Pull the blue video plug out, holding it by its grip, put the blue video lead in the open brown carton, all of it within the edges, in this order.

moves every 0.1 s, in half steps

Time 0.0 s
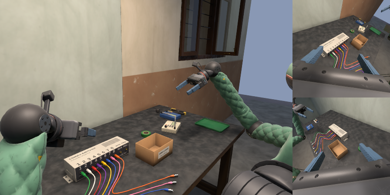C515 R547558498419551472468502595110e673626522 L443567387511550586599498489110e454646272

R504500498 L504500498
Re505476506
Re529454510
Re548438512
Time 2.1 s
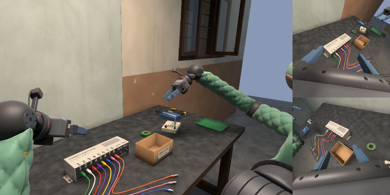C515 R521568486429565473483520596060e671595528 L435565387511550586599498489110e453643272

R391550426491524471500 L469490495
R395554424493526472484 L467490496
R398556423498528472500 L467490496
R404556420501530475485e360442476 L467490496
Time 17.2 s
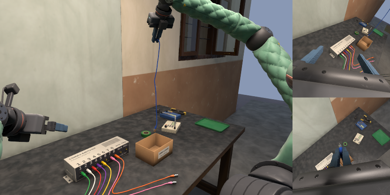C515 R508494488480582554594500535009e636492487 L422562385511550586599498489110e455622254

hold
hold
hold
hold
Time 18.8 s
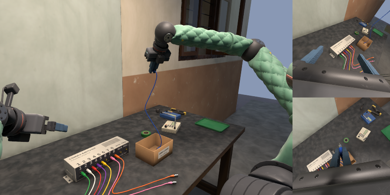C515 R504534486476584549590500544009e637505499 L422562384511550586599498489110e455623254

R444598467478452486500e443570534
R461598456476440483500e454580538
R484602448475430481500e464586541
R512600446478422477500
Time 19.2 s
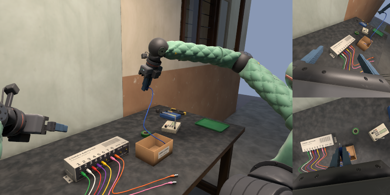C515 R496554477473594523562499578009e629521507 L422562385511550586599498489110e454623254

R531600445481414474500
R537604451486408471500
R531604463492404470500
R519606484498402472500
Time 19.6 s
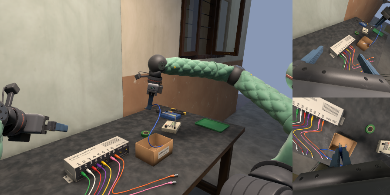C515 R502576468486599500499500600009e627540515 L422562385511550586599498489110e455623254

R507604505502400477500
R499598536504402485500
R497592559506402488500e480562510
R505584571505402493500e494558512
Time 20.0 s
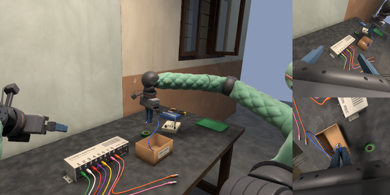C515 R502596476499600498434501575009e622556519 L422562385511550586599498489110e455623254

R515580559505400497500e506552513
R537570518504402500500
R556564473503402501500
R556564446500404500500
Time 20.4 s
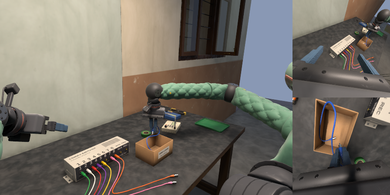C515 R510610478499600500401500515009e627567522 L422562385511550586599498489110e455623254

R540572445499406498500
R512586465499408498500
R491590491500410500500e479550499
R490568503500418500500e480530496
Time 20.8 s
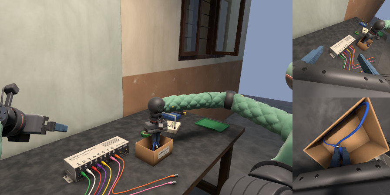C515 R511628472501600499413500451009e627579523 L422562385511550586599498489110e455623254

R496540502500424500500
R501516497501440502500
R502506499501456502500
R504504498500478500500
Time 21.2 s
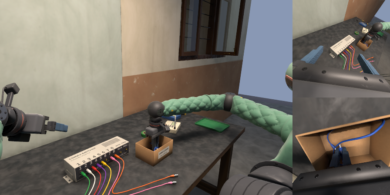C515 R511631472500600500438500421009e627582523 L422562384511550586599498489110e454623254

R502502499500492500500
R502500499
hold
R503500501500500500521
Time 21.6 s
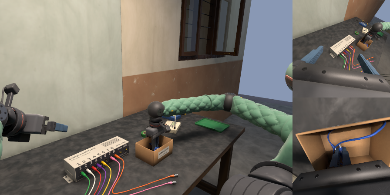C515 R511631472500600500439500421009e627582523 L422562385511550586599498489110e454623254

hold
hold
hold
R504498498
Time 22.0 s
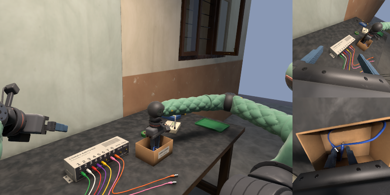C515 R511631472501600500439500421030e626582523 L422562385511550586599498489110e454623254

R504486498
R502468499
R502438499
R502412499500500500510
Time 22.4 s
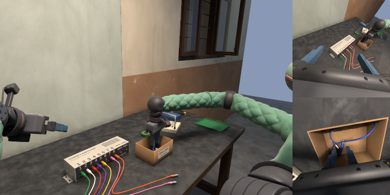C515 R511622472500600500439500421030e626578523 L422562385511550586599498489110e454623254

R505396497
R511390495500500500530
R522392490e500432491
R531398485
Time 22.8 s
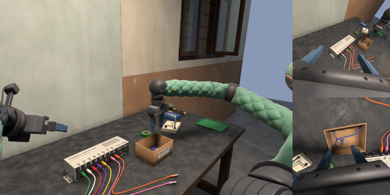C515 R513602471501600500439500421060e627566522 L422562385511550586599498489110e454623254

R541412480
R545432478
R540454481
R529470486e513458494
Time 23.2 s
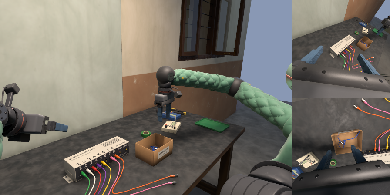C515 R522586467500600500439500421060e632558522 L422562385511550586599498489110e455623254

R515486490e505462493
hold
hold
hold
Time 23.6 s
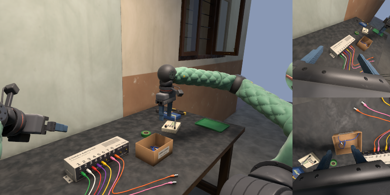C515 R522585466501600500439500421060e634554521 L422562385511550586599498489110e455623254

hold
hold
hold
hold
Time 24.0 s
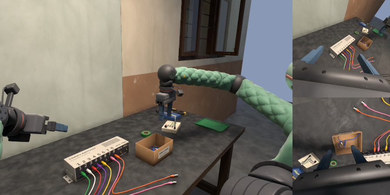C515 R523585466501600500439500421060e634554521 L422562385511550586599498489110e455623254

hold
hold
hold
hold
